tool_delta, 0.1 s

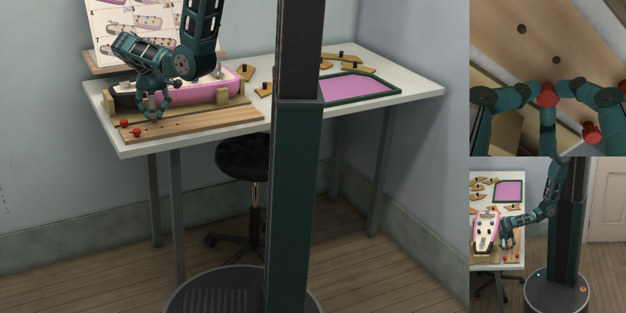R -243 708 1493, 0 100 0, -81 0 -58, 17, tips 0 -17 151, 15 9 151, -15 9 151. Base. Camera 1549, 0 49 87, 100 -1 0

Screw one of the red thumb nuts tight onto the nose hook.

R491498473500500492505t500529481i465480470m535480471 B500500500
